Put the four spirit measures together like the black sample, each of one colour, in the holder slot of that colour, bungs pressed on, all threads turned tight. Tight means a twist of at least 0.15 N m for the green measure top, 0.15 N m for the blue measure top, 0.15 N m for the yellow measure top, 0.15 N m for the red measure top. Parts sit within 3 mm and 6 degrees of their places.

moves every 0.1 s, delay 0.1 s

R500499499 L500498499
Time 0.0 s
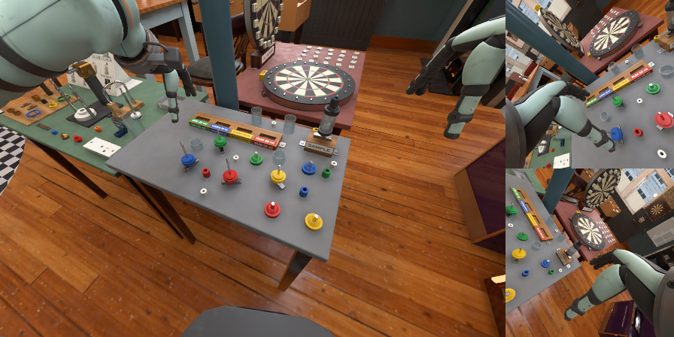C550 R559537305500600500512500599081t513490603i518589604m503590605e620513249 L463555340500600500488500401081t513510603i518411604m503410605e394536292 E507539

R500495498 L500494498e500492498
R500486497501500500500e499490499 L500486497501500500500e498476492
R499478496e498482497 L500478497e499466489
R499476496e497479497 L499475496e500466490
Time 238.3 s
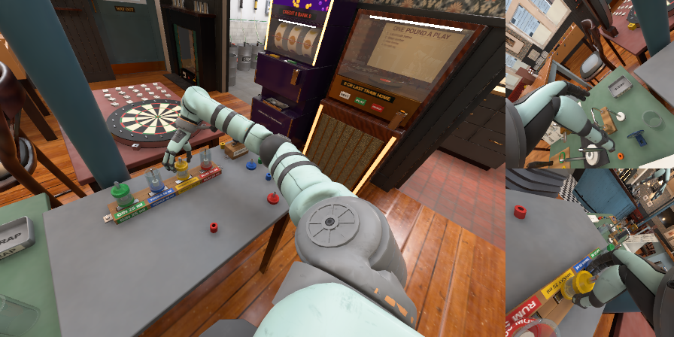C541 R454607366501600500443501418047t512510604i518569605m503569605e525573349 L381559257500600500579500439081t513510603i518411604m503410605e392531170 E448537

Rt500504500i500497500m500498500
R500498499500501500500t500506500i500495500m500496500
R500498499i500495500
R500499499500502500500t500505500i500495500m500496500
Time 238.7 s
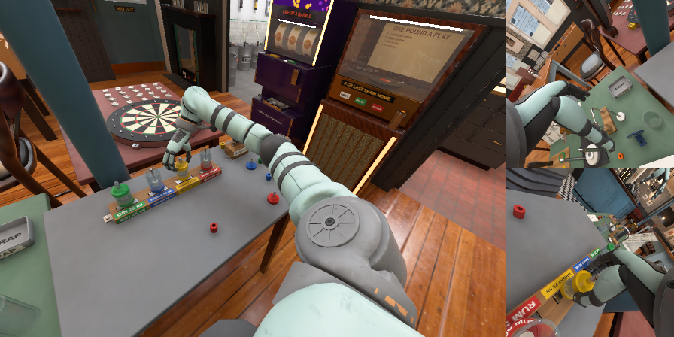C541 R454607366501600500442501418041t512513604i518566605m503567605e525573348 L381559257500600500579500439081t513510603i518411604m503410605e392531170 E448537

Rt500504500i500495500m500496500
R501499498500502501500t500499500i500495500m500496500
R501499498500504501500i500501500m500496500
R501499499500507500500t501501500i500499500m500501500
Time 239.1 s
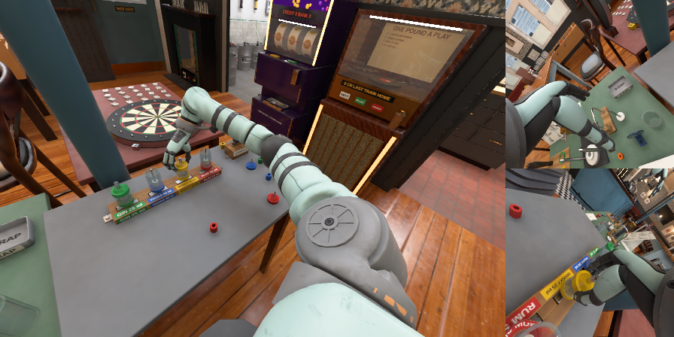C541 R453607366500600500439500420037t512514604i518562605m503563605e526573348 L381559257500600500579500439081t513510603i518411604m503410605e392531170 E448537

R501499500500515500500t501511499i500495499m500499500
R501499499500523500500t502518497i500489498m500497499
R501498499500533500500
R501498499500543500500t502516497i499489498m500496499e532506498
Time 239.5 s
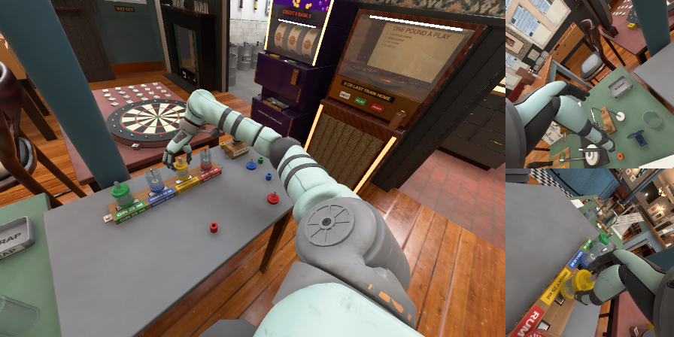C541 R453607366501600500419501441034t512516604i518562605m503562605e532574349 L381559257500600500579500439081t513510603i518411604m503410605e392531170 E448537

R501498499500546501500t503517496i499487497
R500499499500547501500t503519496i499486497m501495499
R500499499500547501500
R500499498500547501500e507494501
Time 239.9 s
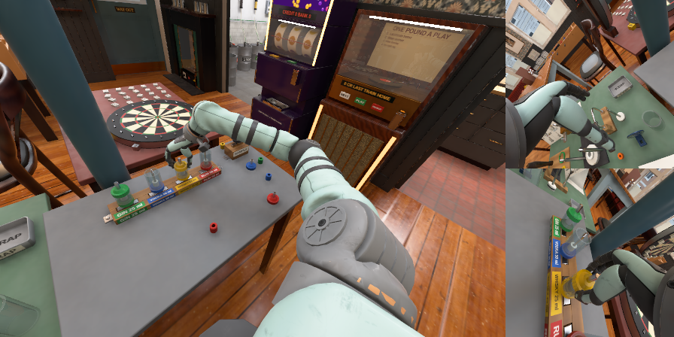C541 R453607366501600500400501508033t512517604i518562605m503561605e545574349 L380559257500600500579500439081t513510603i518411604m503410605e392531170 E448537

R500499499500546500500
R500499499501547500500
R500499499501547500500
R500499499501547500500
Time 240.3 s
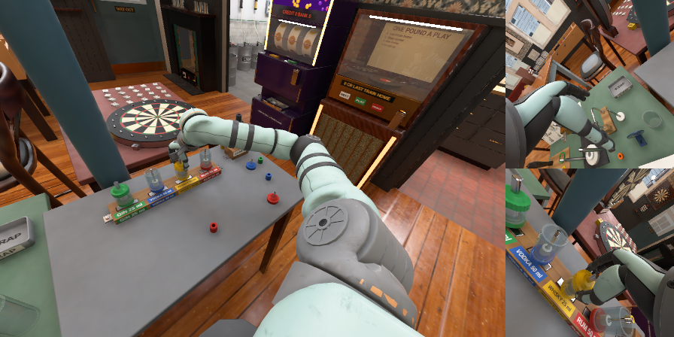C541 R453607366500600499430500571033t511516604i518562605m504561605e545571349 L380559258500600500579500439081t513510603i518411604m503410605e392531170 E448537

R500499499500547499500
R500498499500544499500t505519496
R499498499501527499500
R500498499501509499500
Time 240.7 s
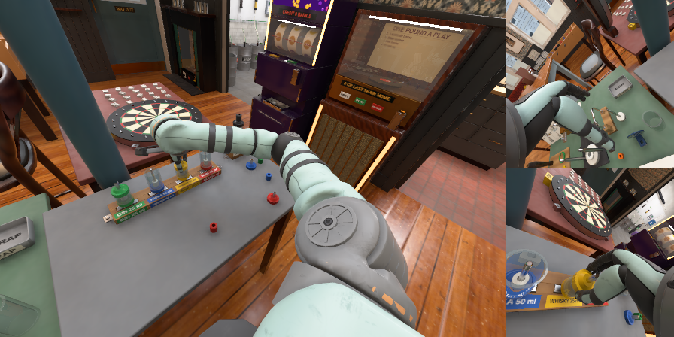C541 R453607366499600499488501599033t512517604i518562605m504561605e533571350 L380559257500600500579500439081t513510603i518411604m503410605e392531170 E448537

hold
hold
R500499499500499499500t502514497i499489498m500497499
R500499499500498500500t501505499i500496499m500499499
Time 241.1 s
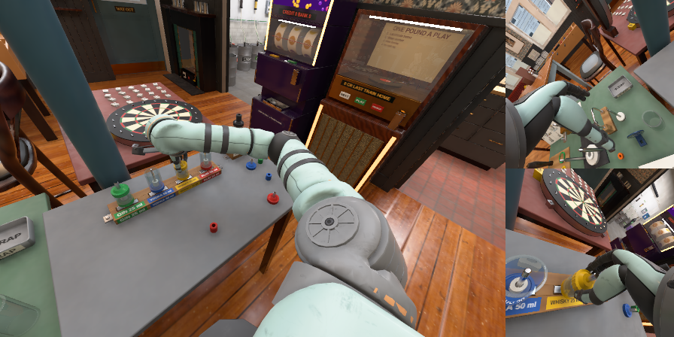C541 R453607366500600500491500600033t513517605i518562605m504561605e530571350 L381559257500600500579500439081t513510603i518411604m503410605e392531170 E448537

R500499499500497500500t500499500i500501500m500501500
R501499499500495500500t500499500i500501500m500501500
R501498499500488500500t500498500i500502500m500502500
R501498499500479500500t500498500i500502500m500503500
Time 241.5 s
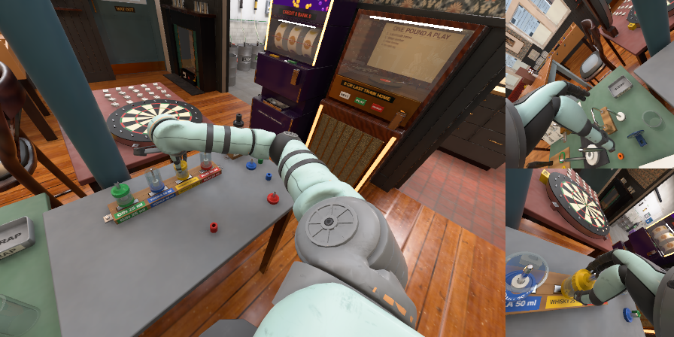C541 R453607366500600500484500599036t513515605i518564606m503562605e531571350 L381559257500600500579500439081t513510603i518411604m503410605e392531170 E448537

R501498499500467500500t500494500i500505500m500506500
R501499499500457500500m500507501
R501498499500453501500t500496500m500504501
R501497500500452501500t500499500i499501500e521503497
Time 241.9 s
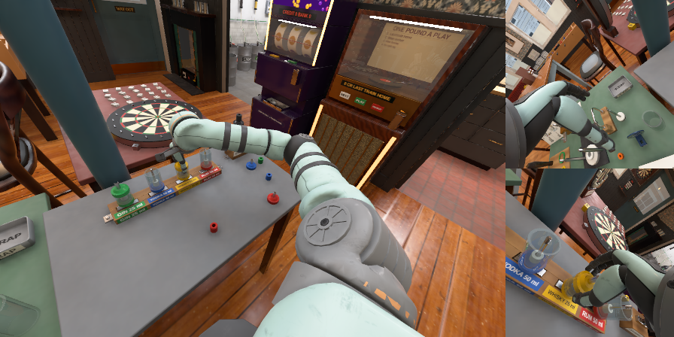C541 R453607366501600500435501576046t513510605i518568606m503569605e541572350 L381559257500600500579500439081t513510603i518411604m503410605e392531170 E448537

R501498500500452501500
R501499500499452501500
R501498500499452500500
R500498499499452500500
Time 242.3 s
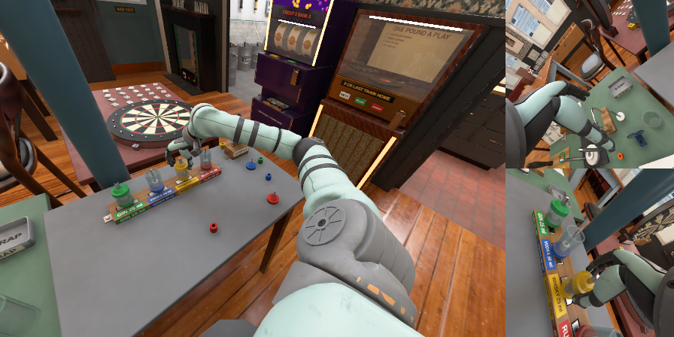C541 R453607366501600500401501512047t513509605i517569605m503569606e547573349 L380559258500600500579500439081t513510603i518411604m503410605e392531170 E448537

R500498499499452501500e470509500
R500498499500452501500
R501498498500452500500
R501498498500455499500
